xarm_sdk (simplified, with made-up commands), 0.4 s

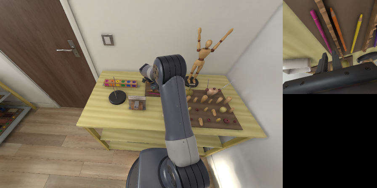R 569 42 50, -6 -57 -82, 99 -10 0, 15. Base. Head 4 50. Camera 18 159 662, 64 4 -77, 7 -100 0
arm.set_servo_cartesian([569.0, 41.9, 50.0, -179.8, 35.0, 84.2])
arm.set_gripper_position(113)
base.move(0.0, 0.0, 0.0)
head.move(4.0, 49.9)

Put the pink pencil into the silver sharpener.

arm.set_servo_cartesian([568.8, 43.1, 39.4, -180.8, 35.3, 83.7])
base.move(0.0, 0.1, 0.0)
head.move(4.0, 49.7)
